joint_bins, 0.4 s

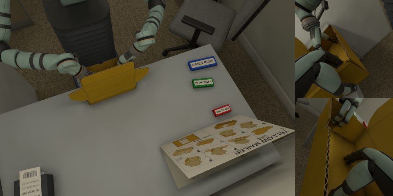R joints 47 37 -53 101 68 -65 23, 468 -40 814, 2 2 -100, 54 84 3, 81, tips 13 -10 103, 18 89 104, 4 87 106. L joints 33 34 -25 103 99 -98 -13, 436 118 839, 0 0 -100, -8 100 0, 33, tips 13 -16 105, 18 -62 106, 4 -62 105. Torso joints 245. Base. Camera 958 -45 1760, -32 20 -93, 39 92 6

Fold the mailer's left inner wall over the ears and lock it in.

128 128 128 128 128 128 128 254 127 128 127 128 128 128 128 130 127 128 126 129 125 130 129 124 79 128 122 128 128 134 128 128 127 128 128 128 128 128
